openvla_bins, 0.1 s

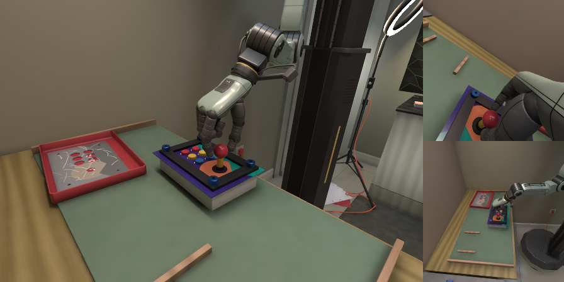R 22 16 557, -3 91 42, -84 20 -50, 24, tips 19 26 149, 20 86 150, 8 52 89, -13 49 79. Base. Camera 1166, 3 -91 -41

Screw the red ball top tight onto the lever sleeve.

128 128 128 128 109 119 51 128 128 128 128 128 128 128 128 128 128 128 128 128 128 128
